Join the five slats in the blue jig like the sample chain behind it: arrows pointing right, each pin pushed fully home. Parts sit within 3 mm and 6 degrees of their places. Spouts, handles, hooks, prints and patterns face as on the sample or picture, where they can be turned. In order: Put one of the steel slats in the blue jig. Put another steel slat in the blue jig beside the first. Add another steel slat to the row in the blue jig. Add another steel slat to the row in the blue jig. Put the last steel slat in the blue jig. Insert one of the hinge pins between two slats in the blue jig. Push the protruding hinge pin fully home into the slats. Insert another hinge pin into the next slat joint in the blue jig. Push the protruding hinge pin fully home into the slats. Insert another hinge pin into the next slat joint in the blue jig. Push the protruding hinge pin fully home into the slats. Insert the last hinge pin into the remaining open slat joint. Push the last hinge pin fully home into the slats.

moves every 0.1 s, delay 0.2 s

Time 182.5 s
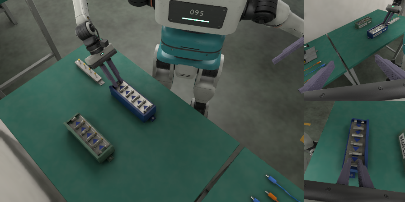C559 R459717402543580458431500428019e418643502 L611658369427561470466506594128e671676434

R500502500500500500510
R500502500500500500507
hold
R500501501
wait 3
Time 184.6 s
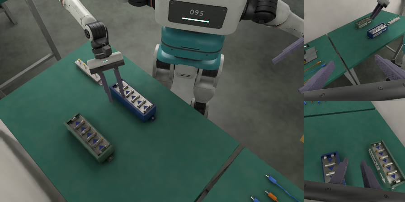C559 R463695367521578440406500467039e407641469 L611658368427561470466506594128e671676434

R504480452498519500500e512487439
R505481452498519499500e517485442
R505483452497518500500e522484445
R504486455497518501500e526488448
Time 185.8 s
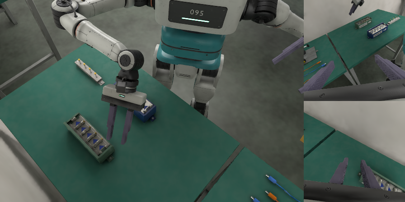C559 R467679320478573435405500532039e426628413 L611658368427561470466506594128e671676434

B495500492
B487500480
R499499501 B477501465
L499499502 B468501452
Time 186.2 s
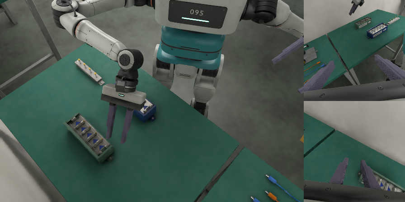C559 R466679321478573435405500533039e425628415 L610658368426561471467506594128e671676434

R499499502 B461502441
R499499502 L499500500 B456503434
B454503429
B453503427
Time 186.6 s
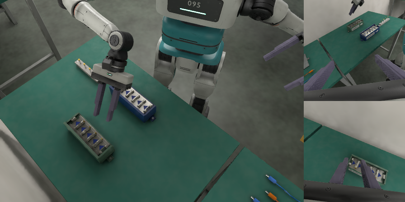C559 R451679346469573439411500545039e423628444 L600658373423561481481506598128e670676429

B454503429
B457503433
B462502441
B468502451
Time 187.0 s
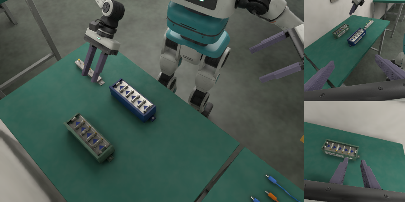C559 R435679389457573447423501563039e429628491 L586658383421561498502506600128e667676422

R500501499 L500500499 B476501464
L501500499 B486500478
R500501498 B495500491
R500502497 L500501499
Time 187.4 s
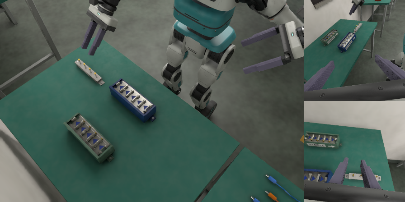C559 R430679420449573454433501574039e440628522 L579658391421561510517506598128e664676418

hold
hold
hold
hold
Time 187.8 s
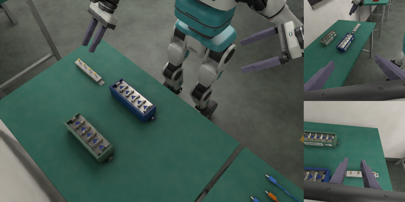C559 R430679423449573455434500575039e441628524 L578658392422561511519506598128e663676418

L500500499
hold
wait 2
R500502500 L500502500
R500507500e500507500 L500507500e500507500
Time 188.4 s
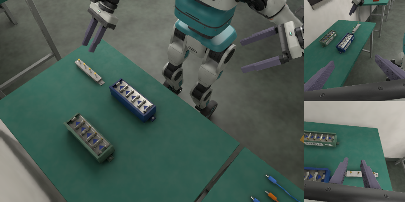C559 R430679423449573455434500575039e441628524 L578658392422561511519506598128e663676418

R500514500e500514500 L500513500e500514499
R500520500e500520500 L500519500e500519500
R500524500e500522500 L500524500e500523502
R500525500e500523500 L500526500e500524503
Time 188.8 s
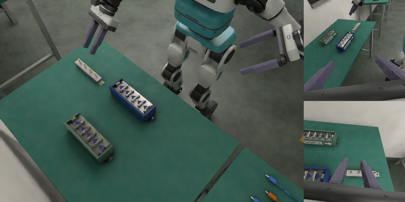C559 R430683423449573455434500575039e441631525 L578662392422561511519506598128e663679418

R500524500e500523500 L500524500e500523502
R500521500e500521500 L500522500e500521500
R500520500e500521500 L500521500e500521499
R500521500e500522500 L500521500e500521500
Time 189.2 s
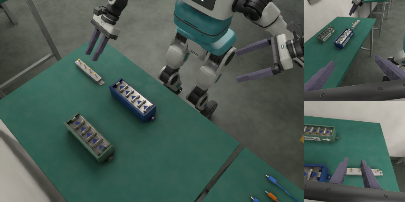C559 R430694423449573455434500575039e441641524 L578673392422561511519506598128e663689419

R500522500e500521500 L500521500e500521500
R500520500e500520500 L500520500e500520499
R500521500e500521500 L500521500e500521499
R500521500e500522500 L500521500e500521500
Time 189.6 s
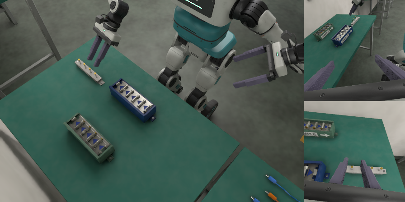C559 R430703423449573455434500575039e441651524 L578682392422561511519506598128e663699419

R500521500e500521500 L500520500e500521500
R500518500e500519500 L500518500e500519499
R500514500e500517500 L500514500e500516496
R500507500e500510500 L500507500e500509496
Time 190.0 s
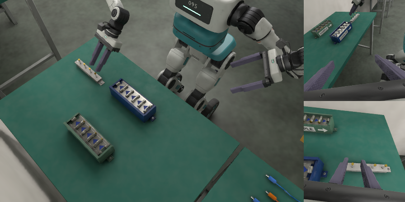C559 R430713423449573455434500575039e441660524 L578692392422561511519506598128e663708419

hold
hold
hold
hold
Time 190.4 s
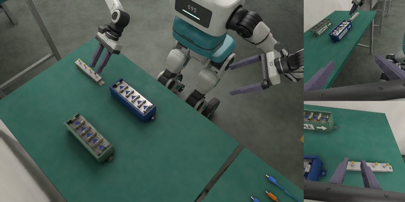C559 R430715423449573455434500575039e441664525 L578694392422561511519506598128e663712417

R500501500500499500482
R500503499499496501500
R499505498498492502500
R499506497498490502500
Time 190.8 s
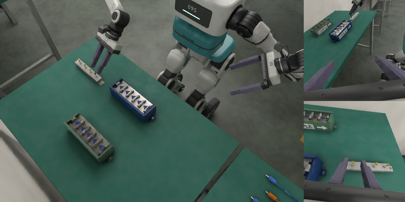C559 R430715423449573454433500575039e441664525 L578694392422561511519506598128e663712418

R500506497498491502500
R500509498499494501500
R500511499
R500510500
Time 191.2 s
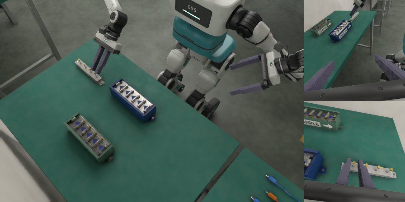C559 R429718422453570447425500566021e440667530 L578694392422561511519506598128e663712418

R500507500
hold
hold
R500500500500500500478
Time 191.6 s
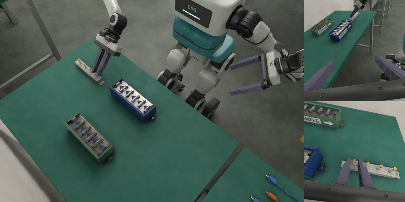C559 R429722421454570446424500565021e439669530 L578694392422561511519506598128e663712418

hold
hold
hold
hold
hold
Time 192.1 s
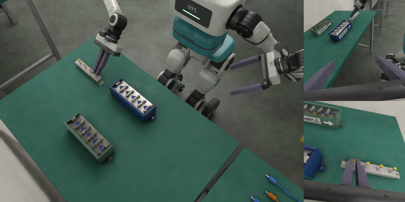C559 R429722421454570446424500565008e439669530 L578694392422561511519506598128e663712418

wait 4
R500500499
hold
hold
hold
R500495500
R500489500
R500481500
R500476499501499501500
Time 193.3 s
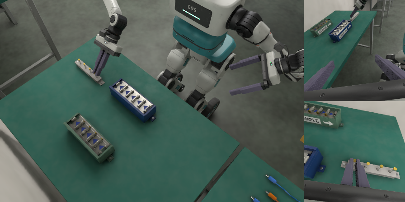C559 R429721421454570446424500565008e440669530 L578694392422561511519506598128e663712418

R505475498506492506500
R513477496512484512500e505479490
R525481492517476517500e507475484
R535484488521471520500
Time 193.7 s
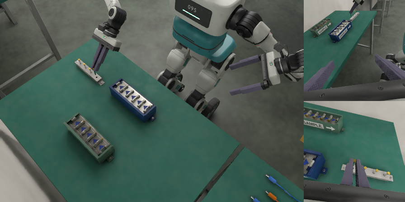C559 R430712421454570446421495561008e440665530 L578694392422561511519506598128e663712418

R540489486522469522500
R541492486522468522500
R541495486522467521500
R541497486522467520500
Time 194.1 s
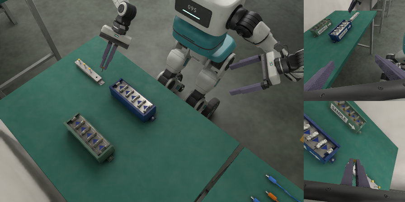C559 R444704416455573448411458518008e444654520 L578694392422561511519506598128e663712418

R541499485522467520500
R542501485521467520500e524482469
R541502485521466520500
R541503485521466520500
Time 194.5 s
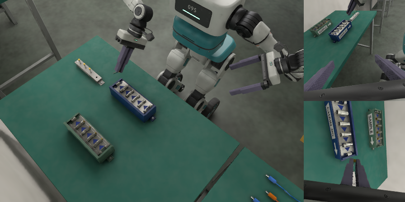C559 R462703410457576451434436460008e452646507 L578694392422561511519506598128e663712418

R541505484521466520500
R540507483520465519500
R539510483520465518500
R537513483520465518500
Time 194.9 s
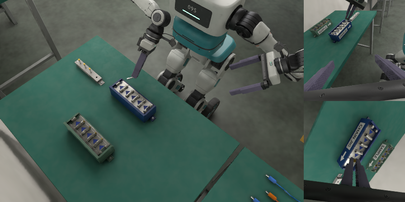C559 R480704403457578454485444418008e463641493 L578694392422561511519506598128e663712417

R533517484520464518500
R525519485519465518500
R514519489516471515500
R506516493512478510500
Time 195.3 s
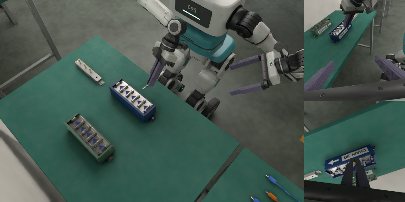C559 R496710396459580457543475413008e475642481 L578694392422561511519506598128e663712417

R501509497507487505500
hold
hold
hold
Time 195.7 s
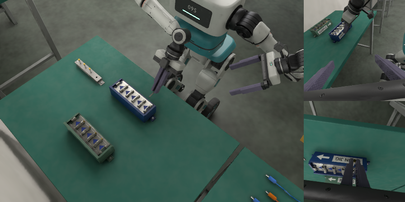C559 R500717392461582458572499431008e479645477 L578694392422561511519506598128e663712417

R497496496
R494494492500499501500
R492496490
R491500489
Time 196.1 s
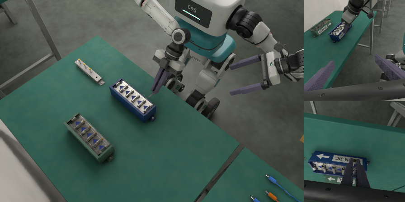C559 R499717392461582458573500431008e479645477 L578694392422561511519506598128e663712418

R492502491
R494502494499500501500
R496502496495500504500
R496503496491500507500
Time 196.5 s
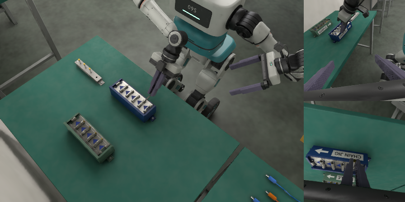C559 R496715388460582458573500432008e479646476 L578694392422561511519506598128e663712418

R494502494
R492500494499500501500
R491499494
R491499494499501500500
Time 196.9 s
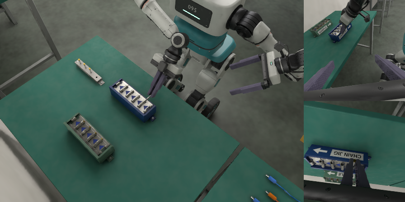C559 R495717387456576452573500432008e480645476 L578694392422561511519506598128e663712418

hold
hold
R489499494499501501500
R488499493500501500500
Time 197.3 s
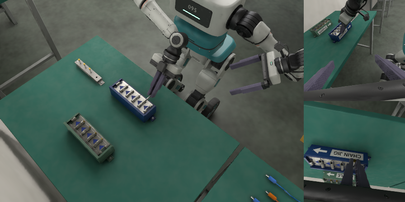C559 R495716387458578454574500432008e480646476 L578694392421561511519506598128e663712418

hold
hold
hold
R487500493
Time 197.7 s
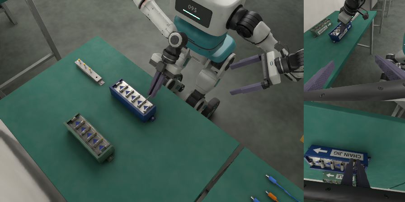C559 R495716387459580455574500432008e479646476 L578694392421561511519506598128e663712418

R486500492
hold
R486500492
hold
hold
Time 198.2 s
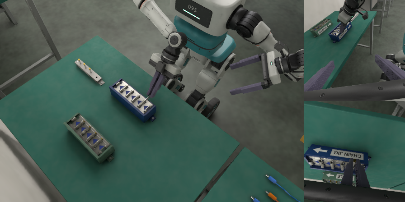C559 R495716387459580455574499432008e479646476 L578694392421561511519506598128e663712418

R492500495498501502510
R496500497498501502507
R497500498
hold
hold
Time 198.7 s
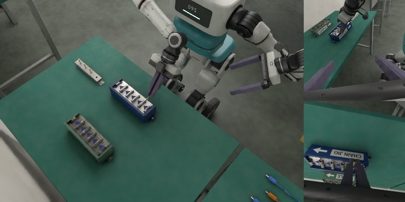C559 R495716387459579455574500432007e479646476 L578694392422561511519506598128e663712417

R500499500500500501500
hold
R500500500
hold
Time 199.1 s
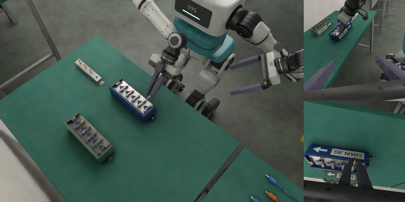C559 R494716386458578454573500432014e479646476 L578694392422561511519506598128e663712417

hold
R507498507495501505500
R513495513490501509485
R510495509489501510500
R502498502490501510500
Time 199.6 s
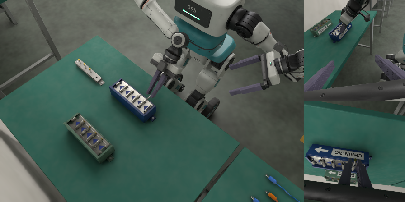C559 R496716388453574451573500431014e480645476 L578694392422561511519506598128e663712417

R499500499490500510500
R499500499490500510500
R499500500490500510500
R499500499490500509500
